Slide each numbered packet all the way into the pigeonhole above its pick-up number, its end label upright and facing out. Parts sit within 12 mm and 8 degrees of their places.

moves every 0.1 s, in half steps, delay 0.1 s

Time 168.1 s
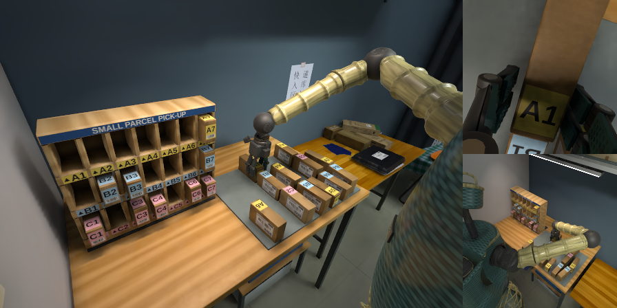C531 R537644460496600505582500557059e644530473

R500498498502500500479
hold
hold
hold
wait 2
R500476500e515496499
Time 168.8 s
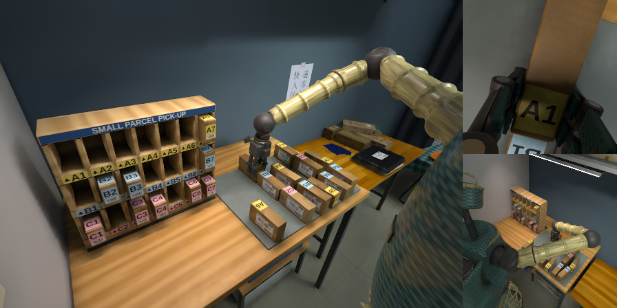C531 R537644460496600506583500556042e644530473

R500452500e523486497
R500426498e526474494
R499410498500500500500e527466492
R494412490e518468492
R491424477e506470493
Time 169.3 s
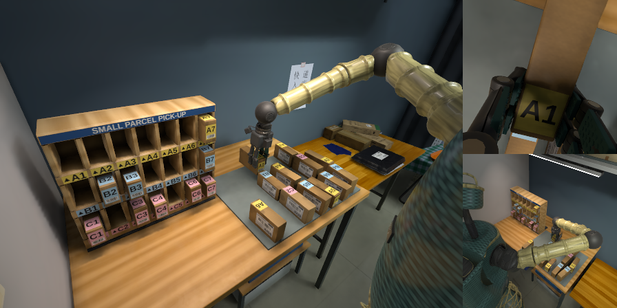C531 R537625460496600506582500557042e650523471

R483438451e487470493
R475444424e471468493
R473450409
R472454403498502500500
R471458400e446464487
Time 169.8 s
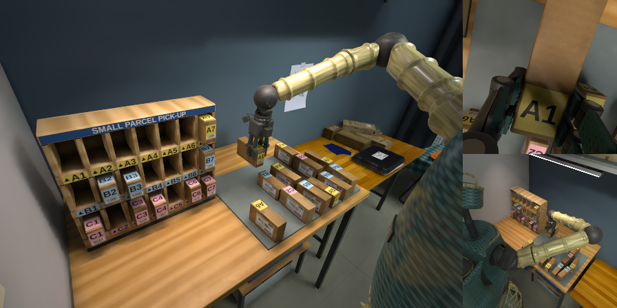C531 R532612443496600506583500556042e642514469

R472464403e444468486
R475468401e438468483
R475468397498502500500e437464481
R474472397e429466477
R467476399e424470475
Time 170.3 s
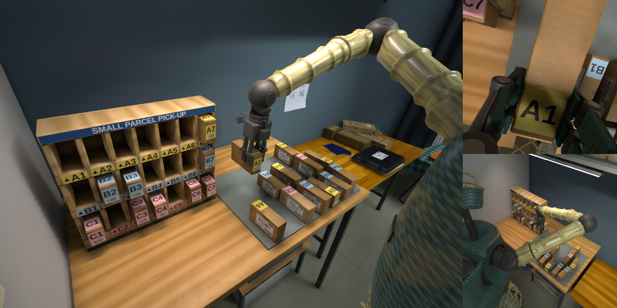C531 R525603415497600505584500555042e625504464

R453478404e412472471
R443478414e408476465
R431476419e405476460
R426476424500500500500e404478456
R422476430e408480453
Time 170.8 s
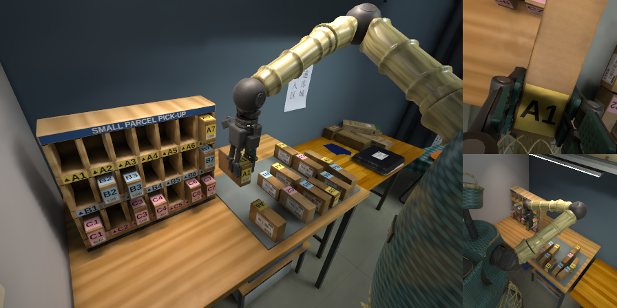C531 R510597391497600505584499555042e600497454

R418476433501498502500e413486452
R415474434e414488448
R417474435e417490445
R417474437e423492444
R414472438501498502500e423494442
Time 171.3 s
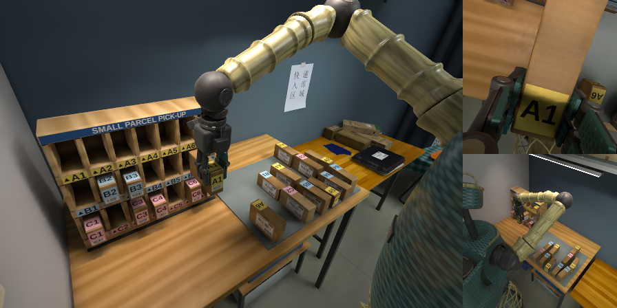C531 R488590373497600506583499556042e576494439

R414474440e426496441
R414474440e427500437
R413474442e431504436
R413474442501498502500e434506435
R413474442e434506431
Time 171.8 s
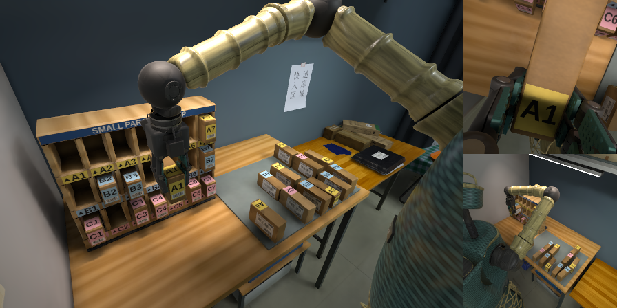C531 R462582355497600506582499557042e556494422

R411474441e435508427
R409474443e438512425
R411474443e440516424
R414476446e443518420
R418478449e449518422
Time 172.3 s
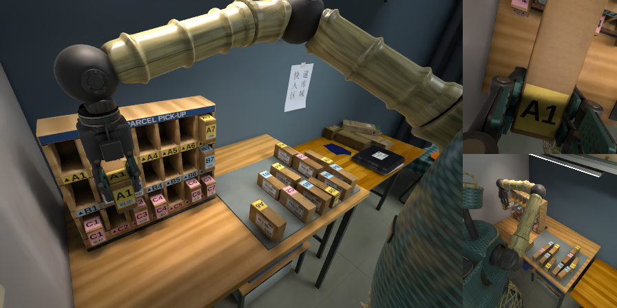C531 R440576341497600506582499557042e539498401

R434480457e458516434
R454486470e472512452
R476492488
hold
R500498502
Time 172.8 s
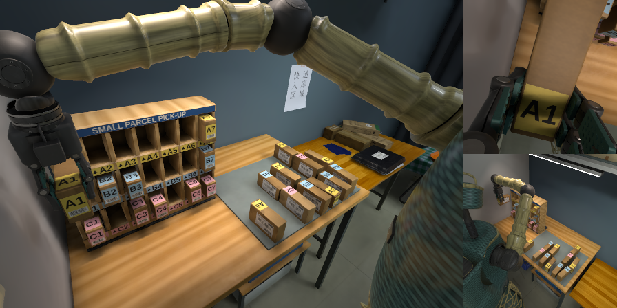C531 R427573333497600507582499557042e532501390

hold
R500500502
R490500514
R481500528
R474500541
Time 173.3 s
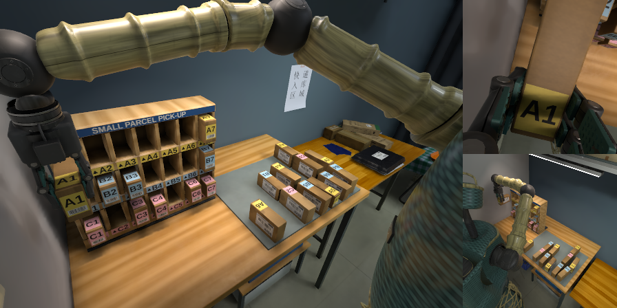C531 R425573336496600506582499557042e532502390

R471500544e492520506
R468498546
R468498546
R466498545
R466500547
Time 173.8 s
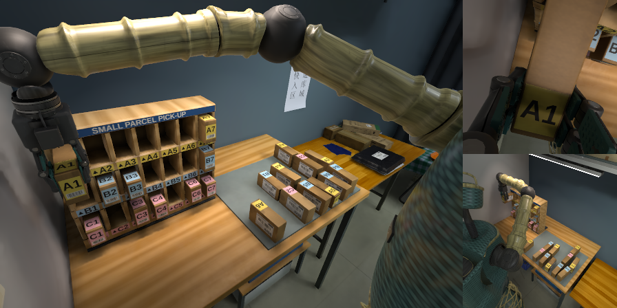C531 R417573347497600506582499557042e530507390

R468502548e488526497
R468502548
R472504540
R477504534
R488504518
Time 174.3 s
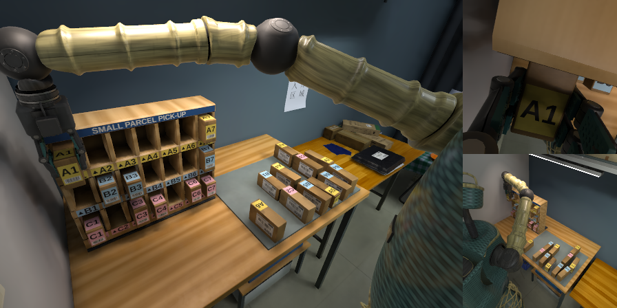C531 R409573359496600506582500557042e527513388

hold
hold
hold
R500500500
hold
hold
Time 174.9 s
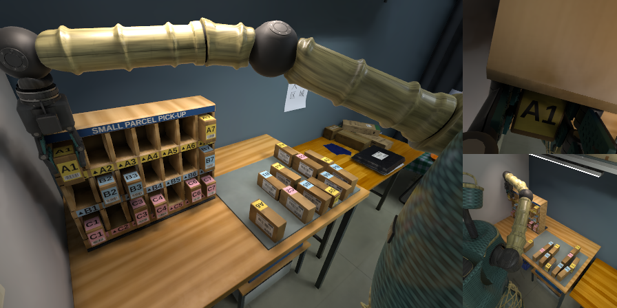C531 R408573361496600507582499557042e527513388

hold
R500500500500500500510
R500500500500500500505
hold
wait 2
R509500488503500503500
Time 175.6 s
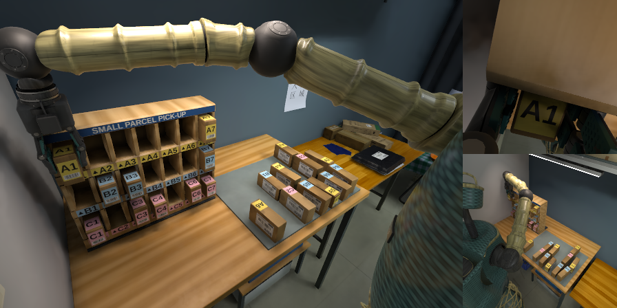C531 R408573361496600507582500557047e527513388

R519502474509500506500
R528500461512500509500
R534498455514500510500e519456505
R531500456514500510500e518458500
R527500463512500509500e515464496
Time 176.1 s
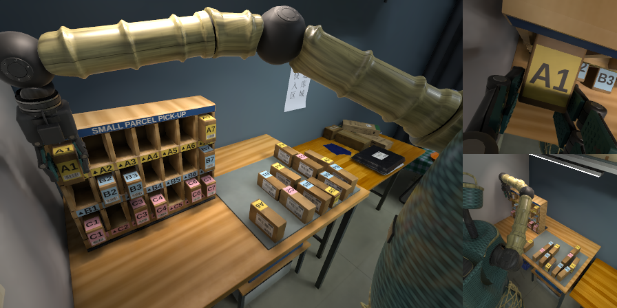C531 R414574352489598516582500557047e531503389

R516498477509500506500e511478497
R509500490e502494499
Re500496498
R500500500498500500473
R500498500
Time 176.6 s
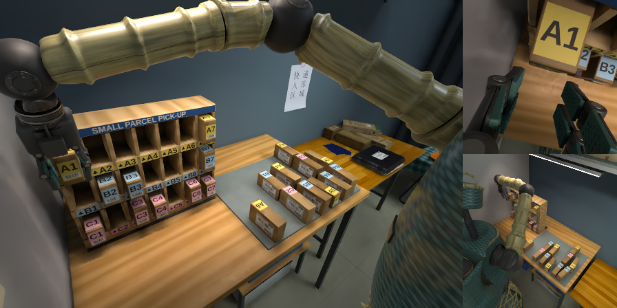C531 R417574348485597521582500557047e532500388

hold
hold
hold
R495500505
R491500512
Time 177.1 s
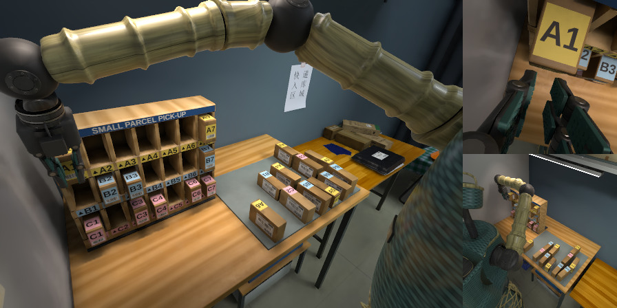C531 R417574348485597521582500557020e532500388

R488500518
R488500518
R491498512
hold
hold
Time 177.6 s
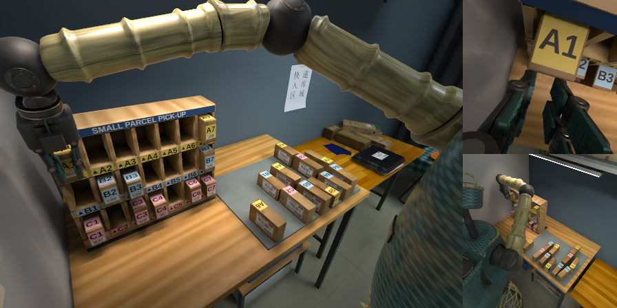C531 R414574352485597521582500557020e532501388

R500500500
R500500502
R497500505
R496500507
R497500505
R497500505
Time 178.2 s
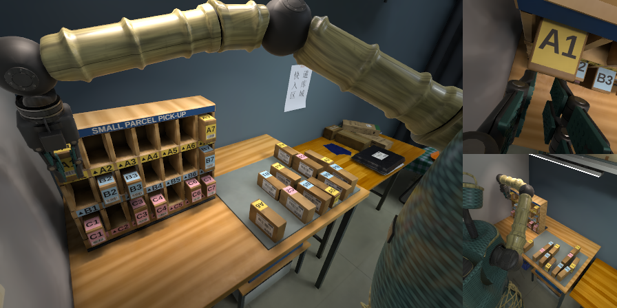C531 R413574353485597521582500557020e531502388

R500500500
hold
hold
hold
hold
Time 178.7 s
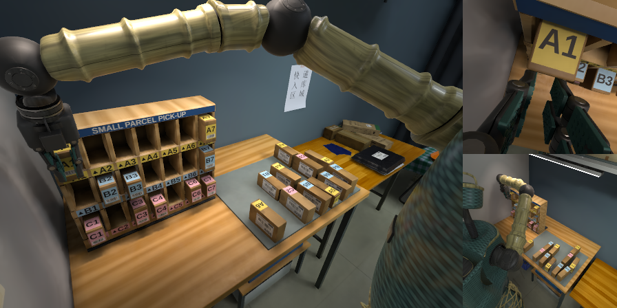C531 R413574353485597521582500557020e531502388

hold
R512500482
R526500467502498500500
R546504472502488500500
R562512490502474500537e535474552
R578524517501460502500e552478585
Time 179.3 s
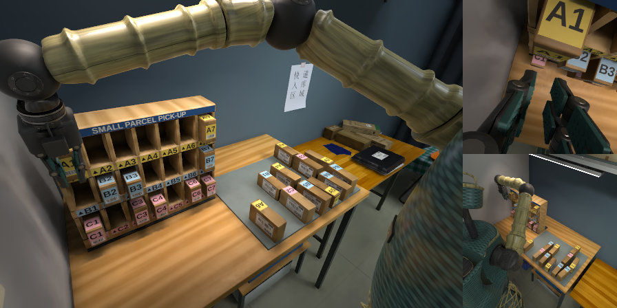C531 R420575348483596521579500562020e536496393

R589532534503452505500e566478600
R595534540503446505500e575486609
R597532540501444502500e577494607
R594534545501446502500e579506606
R591534549501446504500e582516604
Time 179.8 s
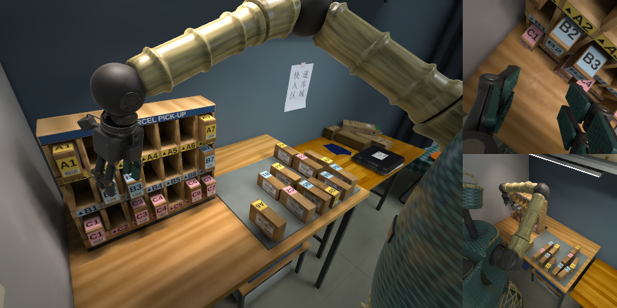C531 R444583357471595514542500591057e556493420

R591536551501444504500e586524603
R591534551499446504500e589532600
R591536551499446504500e594540597
R588534552499444504500e599546592
R588534554499444504500e603552587
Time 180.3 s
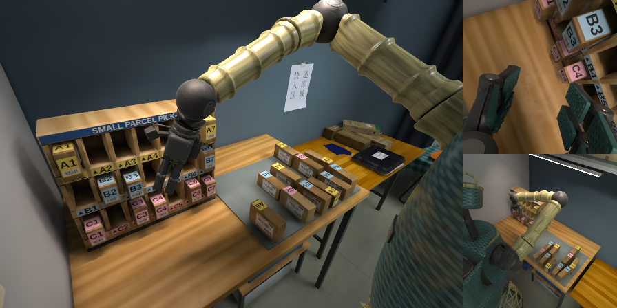C531 R469592371463593497492500600057e581501447

R587534556499446504500e606560581
R585534558498446501500e604566572
R582534559498444501500e606570565
R580532562498444501500e606570556
R581534567498444501500e606572548
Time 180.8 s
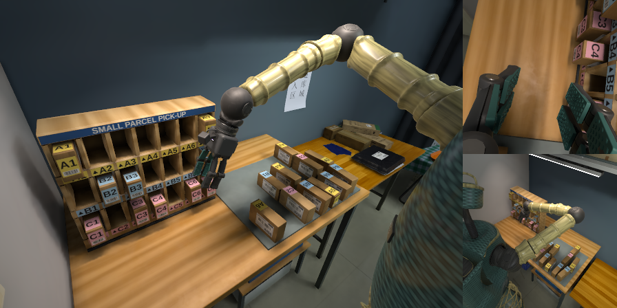C531 R494603388467591475439500579057e610519466

R576532570498444501500e598568538
R571530573498442500500e588562529
R566528578498442500500e573554520
R560528583500442500500e561544513
R557526588500444500500e551538508
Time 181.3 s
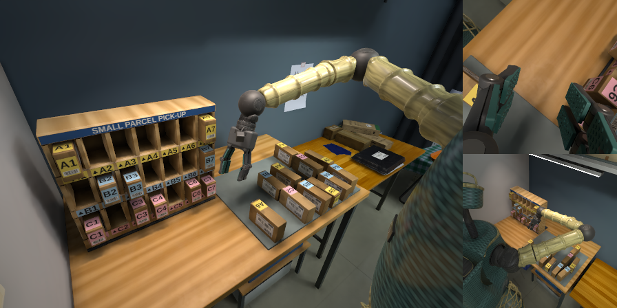C531 R512610407481590461409499542057e633535473

R555526587498444500500e541540508
R554526589496444499500
R554528589494444499500
R554528589493442496500e514522501
R554524589493442496500e506522501
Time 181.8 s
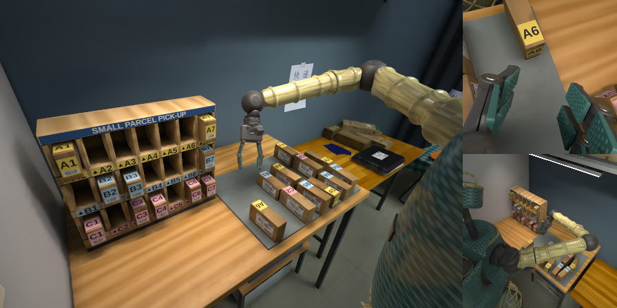C531 R528617431503588453400499491057e643543475

R554524589493444496500e498522501
R552522585493448494500
R542518566493458494500
R528510548495468495500
R512504526
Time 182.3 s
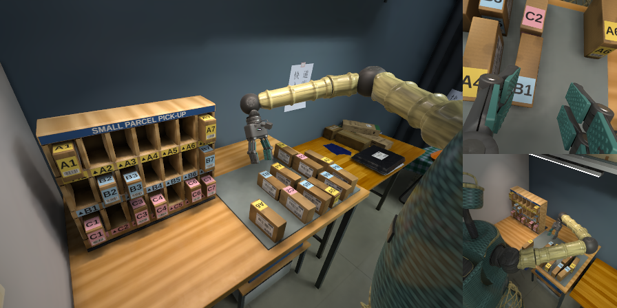C531 R542623453528584453416499446057e642547475

R502500507502494499500
hold
hold
R498514500
R498530500500502498500
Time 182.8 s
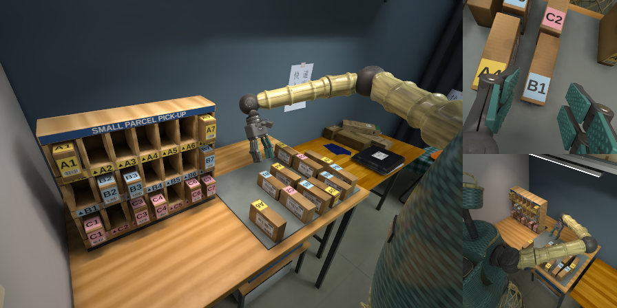C531 R542624454530584455417500444057e642547475

R499544498e494520501
R499550498e494524501
R499554498
R499554498
R499552498
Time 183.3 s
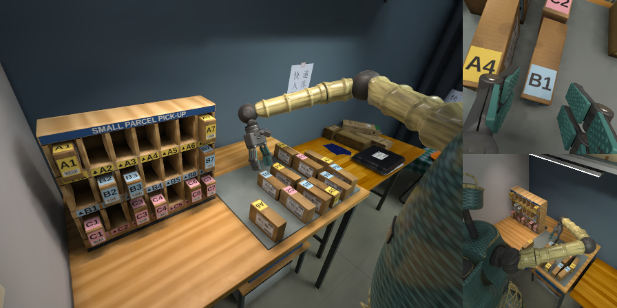C531 R542638454531584455417500445057e639552475

R500554498
R502546500e496524499
R500538500
R500520498
R499506498
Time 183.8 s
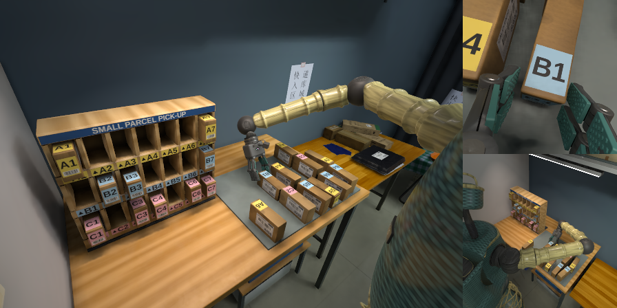C531 R542649454530584454417500445057e636557475

hold
R500498500500500500481
hold
hold
hold
